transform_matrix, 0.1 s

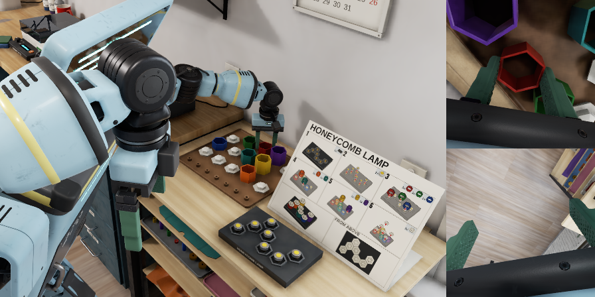R 349 -254 500, 0 0 -100, 0 100 0, 110. L 495 672 34, 0 0 -100, -99 -13 0, 48. Base. Camera 509 -712 927, -10 83 -55, 99 15 4
right matrix: -1.000 0.000 0.001 0.349 0.000 1.000 0.002 -0.254 -0.001 0.002 -1.000 0.500; gripper: 0.110
left matrix: 0.132 -0.991 0.004 0.495 -0.991 -0.132 0.000 0.672 0.001 -0.004 -1.000 0.034; gripper: 0.048
base: 0.000 0.000 0.000

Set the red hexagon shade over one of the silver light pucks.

left matrix: 0.132 -0.991 0.004 0.495 -0.991 -0.132 0.000 0.672 0.001 -0.004 -1.000 0.041; gripper: 0.043
